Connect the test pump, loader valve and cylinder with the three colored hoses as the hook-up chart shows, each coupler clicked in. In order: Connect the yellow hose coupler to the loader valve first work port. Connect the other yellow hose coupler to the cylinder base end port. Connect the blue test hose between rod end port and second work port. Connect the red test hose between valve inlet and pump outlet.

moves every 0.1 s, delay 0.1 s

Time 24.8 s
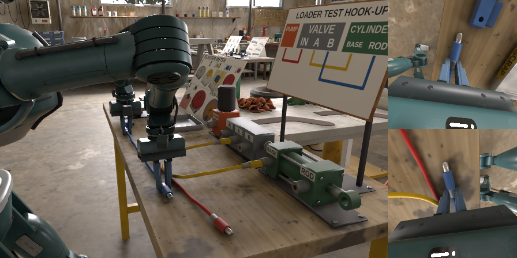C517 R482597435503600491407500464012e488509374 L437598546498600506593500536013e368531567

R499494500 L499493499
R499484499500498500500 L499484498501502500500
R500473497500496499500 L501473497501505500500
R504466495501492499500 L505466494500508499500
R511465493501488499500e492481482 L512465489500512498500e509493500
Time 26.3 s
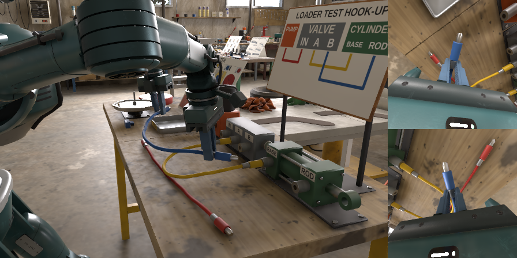C517 R511571421513599509464513408012e479503348 L474571516515599500587487452013e404530561

R529501483503480499500 L541502455498521497500e544501474
R528502483503480499500 L541502455498521497500
R526503484503481499500 L539503455498519497500
R523505486503482499500 L535505457498518498500
R520507488503483500500 L532508459498517498500
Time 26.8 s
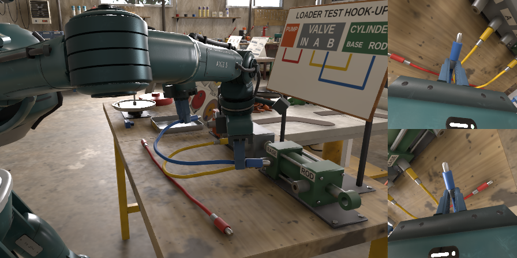C517 R526572412509598519499519402012e477508342 L495572491517598490562482424013e427531546

R517510490502485500500 L528511462497516498500
R514511492502486500500 L525512464497515498500
R513511492502486500500 L524512465498514498500
R511509493502488500500 L520510471499512499500
R508506495501492500500 L514507480499508499500
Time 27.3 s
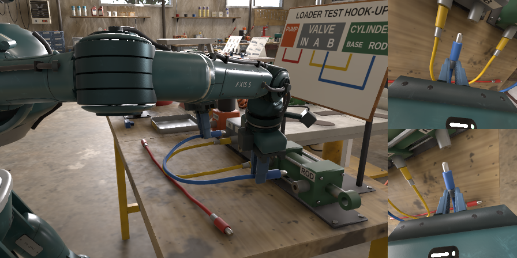C517 R535577406503597525526523406012e478514343 L510578471515597481537477410013e441534528

R504503498501496500500 L508503489499504499500
R501501500500498500500
hold
hold
R501505502 L502506501e500499500
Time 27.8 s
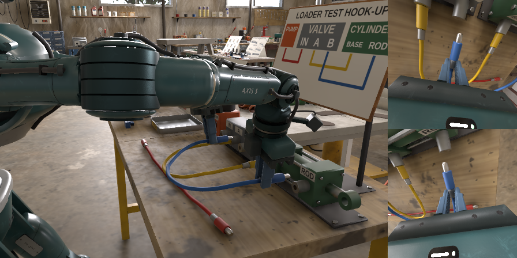C517 R536579405501597526532524408012e479515344 L513579467515597480532476408013e444535522

R502510503 L504512502500501500500
R503515504500499500500e503502506 L506515503
R503515504 L507516503
R503512504 L506513502
R504509502 L505508502
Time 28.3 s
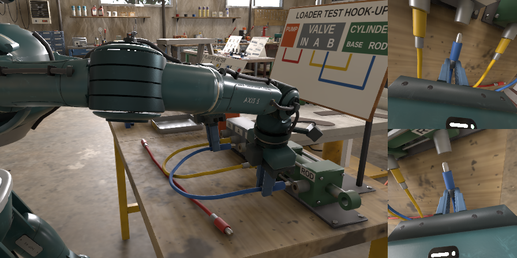C517 R537585407501597526532524408012e480517346 L515586468514597480531476408013e444537520

R505504502 L505504502
R506501503 L506502502
R508500503 L508500503
R510500504 L510499504
R513500505 L512499505
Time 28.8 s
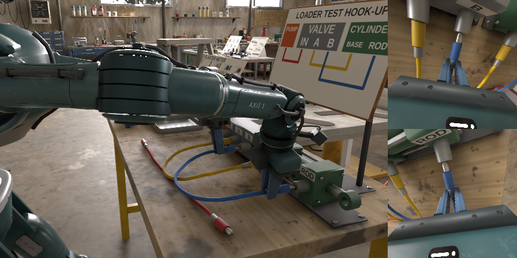C517 R541587408501597526532524408012e482519350 L519588469515597480531476408013e445537518

R515500507 L515500506
R516500507 L516500506
R517499507 L516500507
R517500508 L517500507
hold
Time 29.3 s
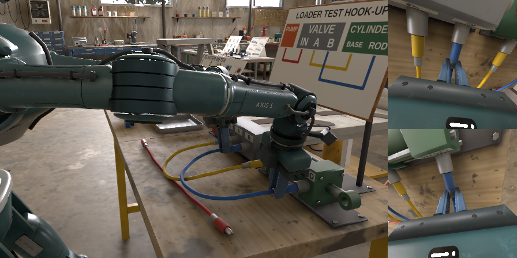C517 R545587409497597524532524408013e485521357 L523588470512597479531476408014e448536510

hold
R514499507
hold
R513499507 L513500505
R511499506 L511500504
R507499505 L508500503
R503499503 L504500502
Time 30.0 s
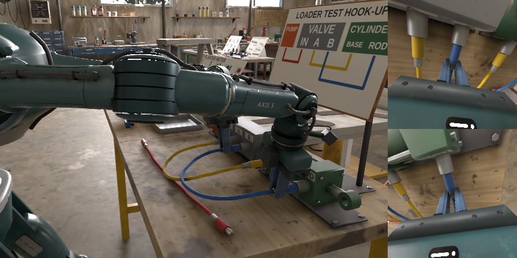C517 R545587409497597524532523408012e485521358 L523588470512597479531477408013e448536510

R501499502 L501500501
R499499502 L499500500
R498499501 L498500500
hold
hold
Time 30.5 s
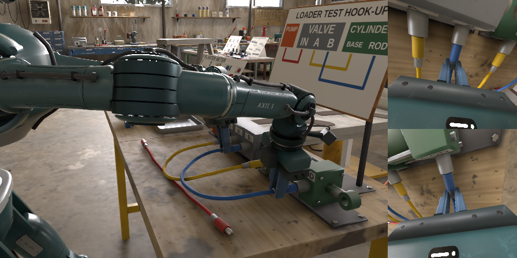C517 R545587410500597525532524408012e484520354 L523588470514597479531476408013e447537514

R498499501501499499521 L498500500500499499521
hold
hold
hold
hold
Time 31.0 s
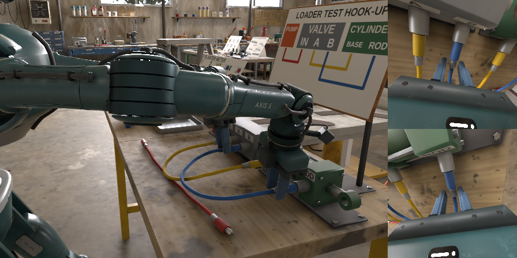C517 R544587410500597526533524409031e484520354 L522588470515597479531475408033e446537515

hold
R500499500 L499498500
R499494498 L498494501
R497488496500502500500e497489494 L495488502501499500500
R493483494499505499500e493485487 L488482506501495500500
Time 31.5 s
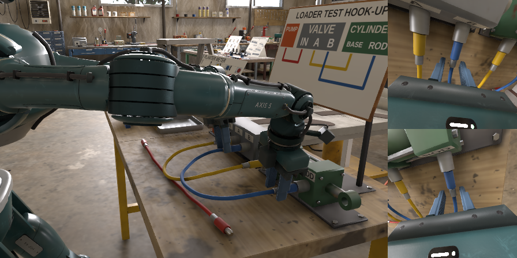C517 R544586410500597526533524409033e484520353 L522587470515597479531476408034e446537515

R489481493499510498500 L480481510501490500500
R485486494498516498500 L473486515502483501500e486494531
R482492496496521498500 L468491517503477502500e484494531
R480495496496524498500 L465494519504474502500
R480496496496525499500 L464495520504473503500
